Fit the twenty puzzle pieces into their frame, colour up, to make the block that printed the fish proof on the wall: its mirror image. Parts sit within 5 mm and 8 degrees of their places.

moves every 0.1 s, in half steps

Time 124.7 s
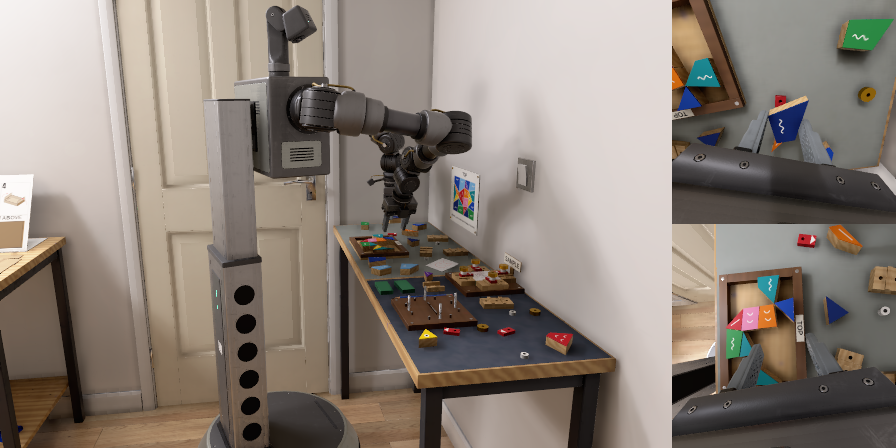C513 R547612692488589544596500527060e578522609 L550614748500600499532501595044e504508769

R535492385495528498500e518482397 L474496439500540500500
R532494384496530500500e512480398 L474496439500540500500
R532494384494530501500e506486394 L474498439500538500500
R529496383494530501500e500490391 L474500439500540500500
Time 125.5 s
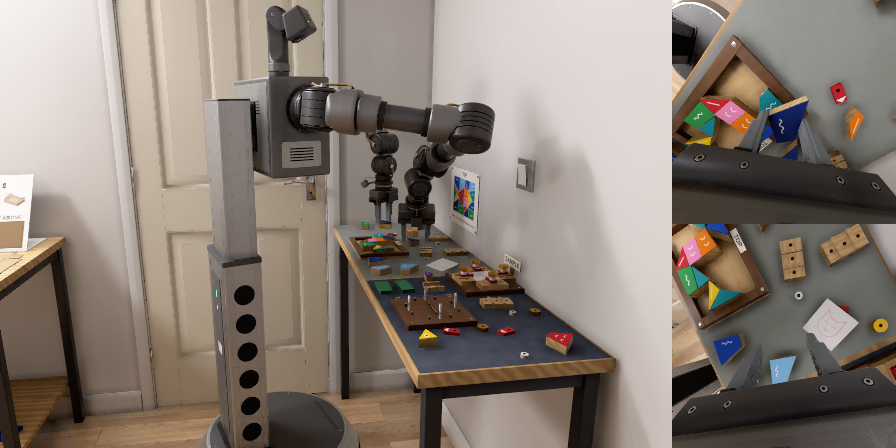C513 R559609644506592540599500485060e578517565 L539613724500600499578500563044e509505761

R514500379494530501500 L474498439500540500500
R512500380494530501500 L474500439500540500500e524492459
R510500379495530503500 L475500441500540500500
R507500378495530503500e436482389 L475500441500540500500
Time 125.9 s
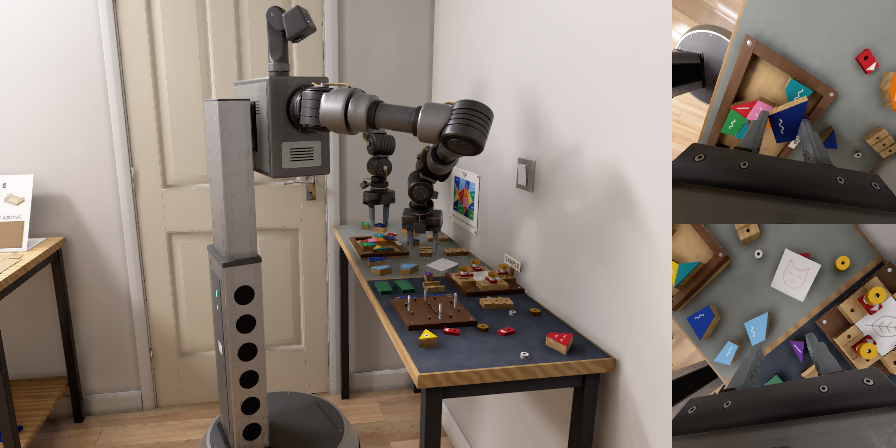C513 R561609619513593534593500464060e568515541 L534613711500600500592500538044e514504754

R502502378495530503500 L476500438500538500500
R501500379495530503500 L474500437500538500500
R498500378496530502500 L474500437498540501500
R495500377496530502500 L474502439498542501500
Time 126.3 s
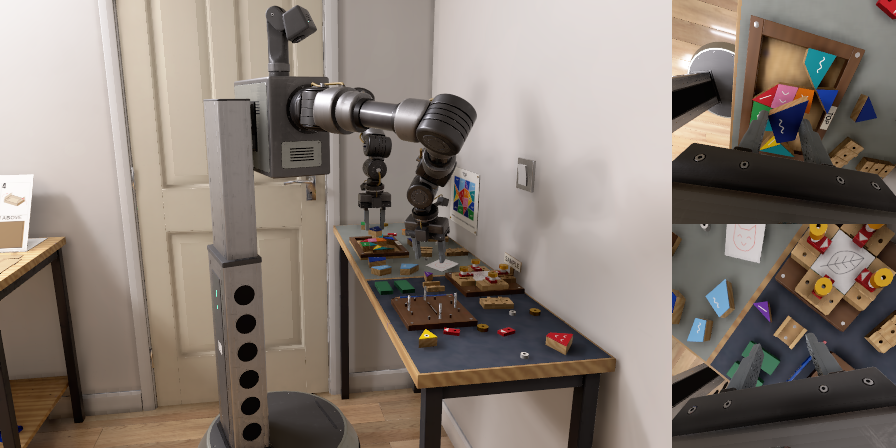C513 R561609597517594528585501447060e550512519 L530613700500600500599500515044e519504745

R491500377495530503500 L474502439500540500500
R490500380495530503500 L475504441500538500500
R488500381496530504500 L477506444500538500500
R485500380497530504500 L480510450500534500500
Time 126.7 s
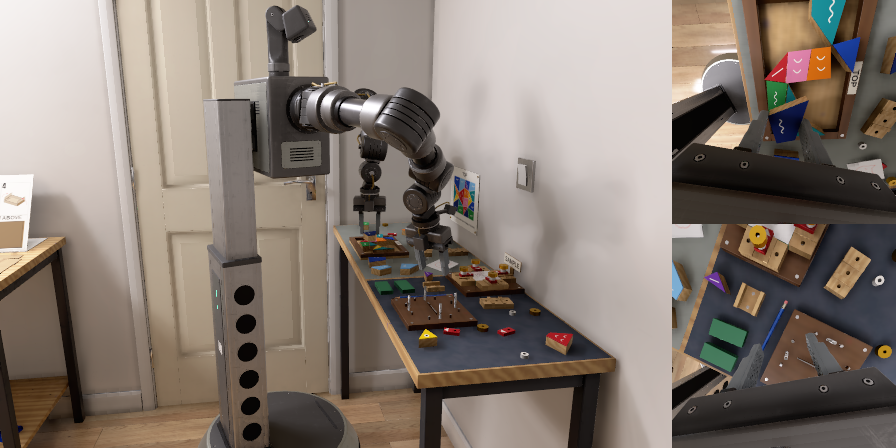C513 R559609569521596521570500429060e528509504 L524614686500600499599500483044e522505734

R481500380497530504500e385490456 L483512461500528500500e506524466
R478500379495532503500e388492464 L489512474500520500500e504528485
R476500383496532504500e397492473 L493510486500512500500e500528496
R473500382496530504500 L497506495e500514496
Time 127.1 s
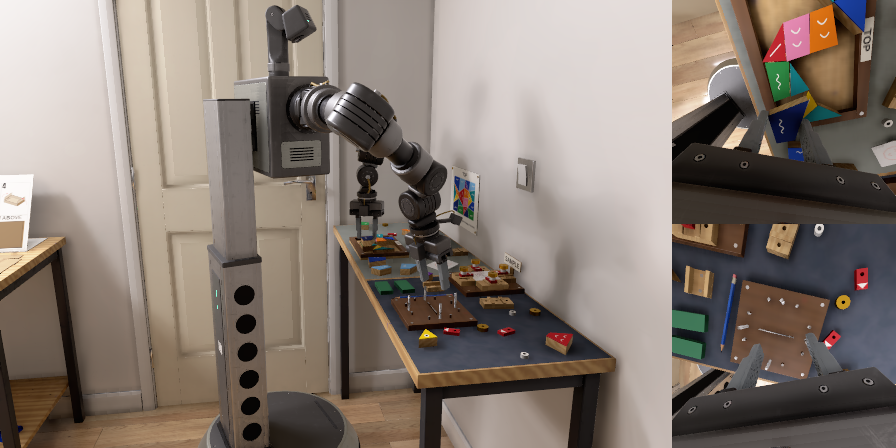C513 R555609545522597514553500415060e505507496 L521616680500600500595500468044e523510729

R473502382497530504500
R470506381497530504500
R471522396498530505500
R477544422498526505500
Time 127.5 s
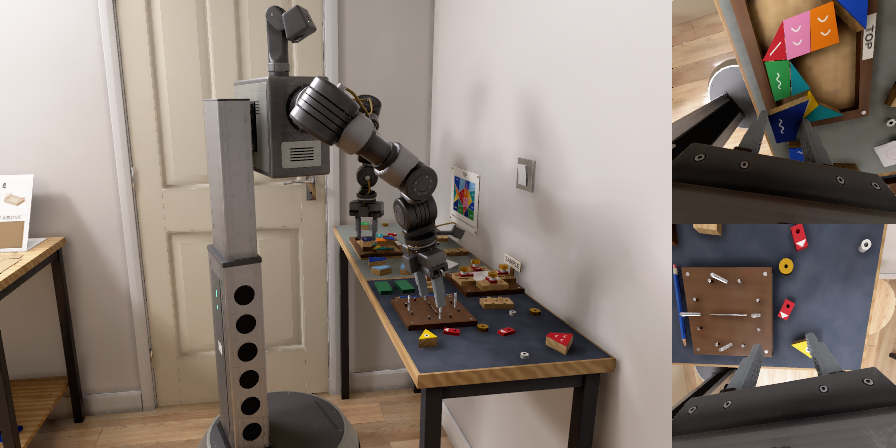C513 R550610524522597509537500407060e490504495 L521617680500600500595500468044e524510729

R487558455497520504500e504522500
R497552479498516501500
R499534494498510501500
R499516498
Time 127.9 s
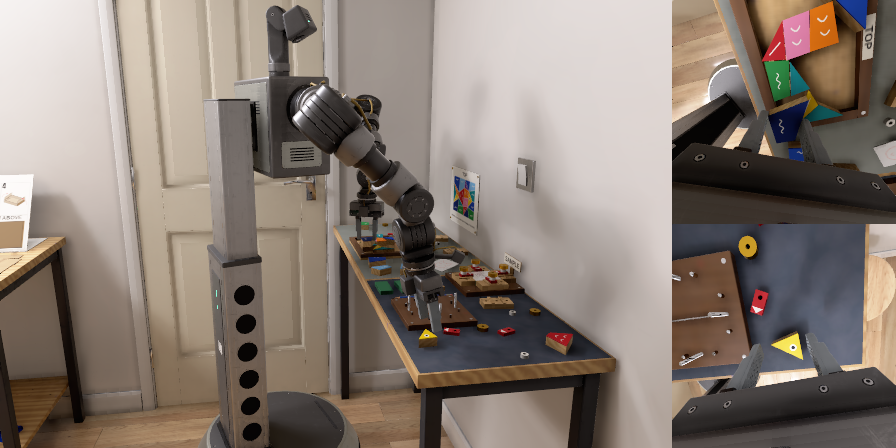C513 R547621515520598505523500403060e492508495 L521617680500600500595500468044e524510729

hold
hold
hold
hold
hold
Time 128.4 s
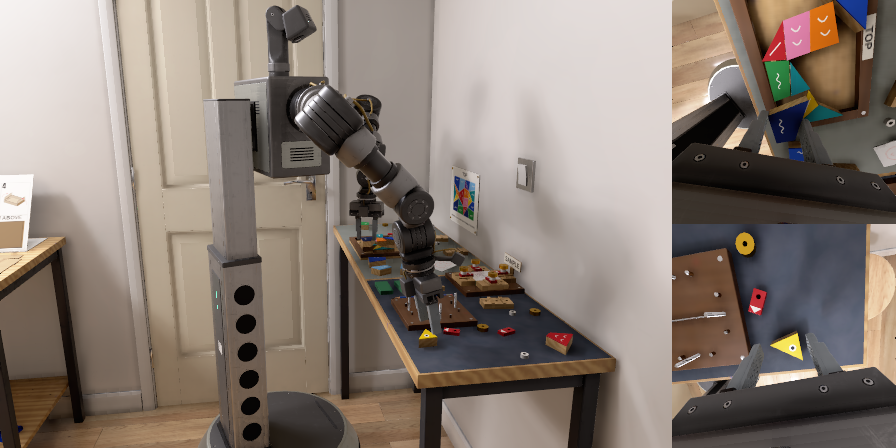C513 R547622515520598505522500403060e493509495 L521617680500600500595500468044e524510729

L500504500
L502510499502500499500
L502518499
L503522501e496532502
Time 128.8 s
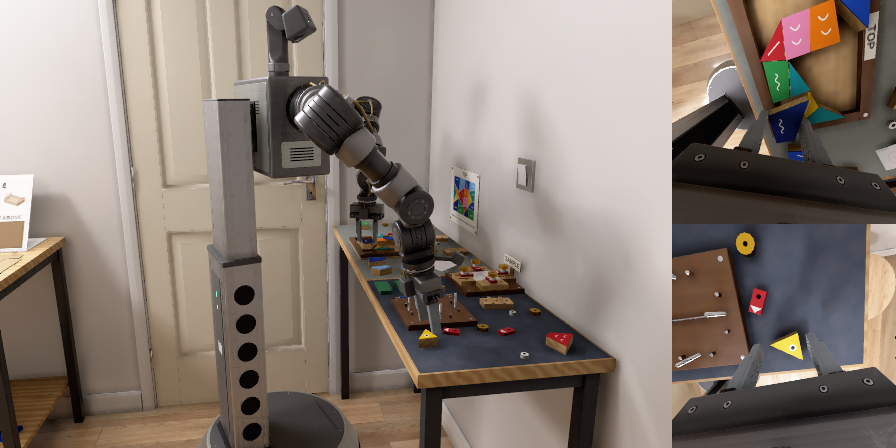C513 R547622515520598505523500403060e493509495 L522619680500600501595500468044e524512728

L504516504e494530514
L508508512e493520521
R499502503 L508504512e495510516
R499508503 L505504506
